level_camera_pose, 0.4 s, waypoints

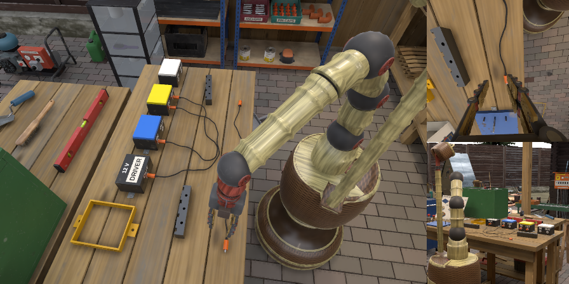R 5 799 283, -12 98 -13, 97 8 -24, 46. Base. Camera 1776, -2 80 60, 100 2 0
R501700321488598487597508476046 B500500500

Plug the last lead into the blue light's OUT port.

R505702316499600492599500487046
